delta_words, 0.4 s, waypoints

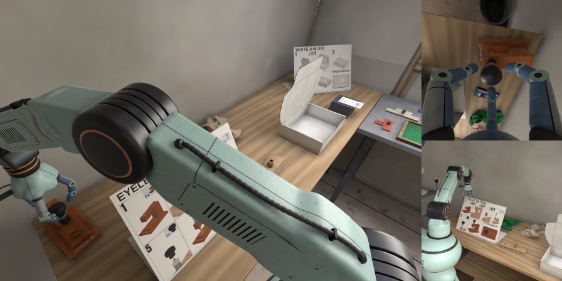R -415 513 335, 0 100 -1, -42 1 91, 56, tips 0 -36 146, 31 18 146, -31 18 146. Base. Camera 1503, 1 64 77, 100 -1 0

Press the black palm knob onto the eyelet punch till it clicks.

R right 11 up 41 near 5 open 1t500500500i500500500m500500500 B500500500
